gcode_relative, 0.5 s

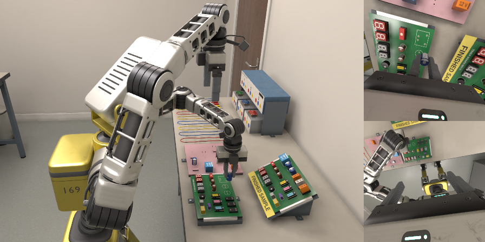R 337 52 476, 0 0 -100, 0 -100 0, 110. L 459 162 71, 1 0 -100, 100 -5 1, 20. Base. Camera 149 -753 793, 11 88 -46, 99 -12 1

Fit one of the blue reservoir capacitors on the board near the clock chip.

T2 G91 G1 X-14.5 Y-38.6 Z-15.8 A0.0 B0.0 C0.0 S0.0
